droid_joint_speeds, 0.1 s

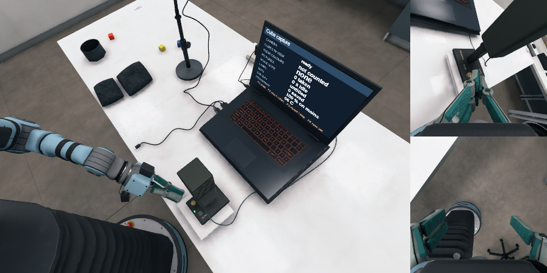R joints 34 0 81 0 -114 0, 454 -212 901, 0 0 -100, 0 -100 0, 120. L joints -34 24 122 20 -33 47, 326 247 867, 78 -18 -60, 29 -75 59, 0. Torso joints 418. Camera 492 122 1495, -15 46 -88, 99 12 -10

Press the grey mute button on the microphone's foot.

[0.00, -0.01, 0.00, -0.01, 0.00, 0.00, 0.00, 0.23, -0.90, -0.35, -0.91, 0.35, 0.13, 1.00, 0.000]
